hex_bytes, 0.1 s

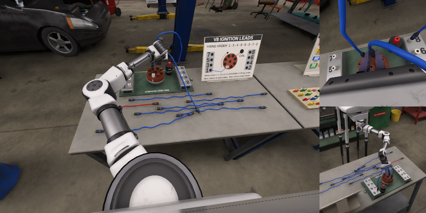R -16 444 745, -7 70 71, 100 0 10, 15. Base. Head -6 52. Camera 611, 0 79 62, 100 0 0

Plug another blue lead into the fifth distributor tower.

7F7805835800800800FF1800800800800800
